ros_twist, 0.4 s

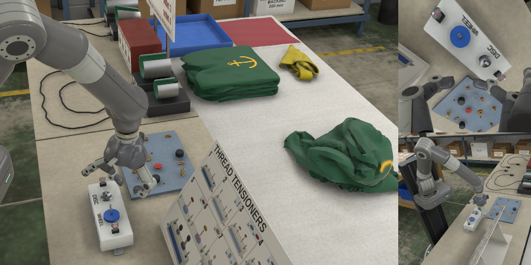R 441 196 951, -3 1 -100, -86 51 3, 37, tips 0 -33 158, 30 124 157, 0 27 160, -30 122 159. Base. Camera 604 -798 1872, 2 81 -59, 100 1 5

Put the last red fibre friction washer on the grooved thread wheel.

twist: {linear: {x: 0.091, y: 0.226, z: -0.006}, angular: {x: 0.00, y: 0.00, z: -0.72}}
gripper: {position: 0.031}
thumb: {thumb_x: 0.000, thumb_y: 0.004, thumb_z: -0.001}
index: {index_x: 0.000, index_y: 0.003, index_z: -0.001}
middle: {middle_x: 0.000, middle_y: -0.004, middle_z: -0.001}
ring: {ring_x: 0.000, ring_y: 0.000, ring_z: 0.000}
cmd_vel: {linear: {x: 0.000, y: 0.000}, angular: {z: 0.000}}
